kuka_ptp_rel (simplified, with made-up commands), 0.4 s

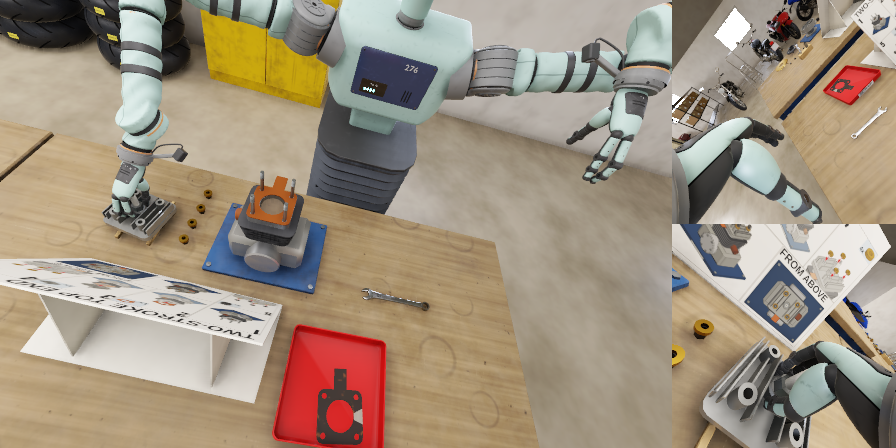R joints 89 96 -118 99 -137 24 -113, 490 -505 46, 0 0 -100, 97 -24 0, 22, tips 13 21 104, 21 55 105, 4 56 105. L joints 135 112 -88 127 -111 100 -167, 392 327 397, 0 0 -100, -100 0 0, 81, tips 13 10 103, 18 -89 104, 3 -90 105. Torso joints 211. Base. Camera 871 -115 665, -60 8 -79, -14 97 20

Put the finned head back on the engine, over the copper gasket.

R: PTP_REL {A1 7.64, A2 4.55, A3 -1.32, A4 2.54, A5 11.58, A6 4.58, A7 -15.27}
R: GRIP(6.6)
